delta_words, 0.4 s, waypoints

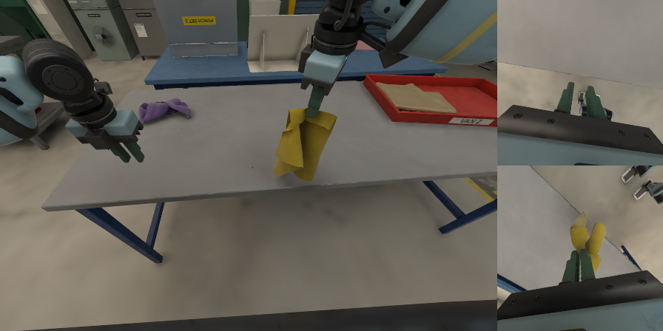R 138 203 342, 4 99 13, -51 13 -85, 5. L -287 313 310, 0 99 11, 100 0 4, 24. Base. Head -3 48. Camera 483, 0 74 67, 100 0 0

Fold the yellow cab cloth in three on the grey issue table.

R right 3 down 2 away 5 tipnear 1 cw 14 tipleft 1 close 1 L right 0 B500500500
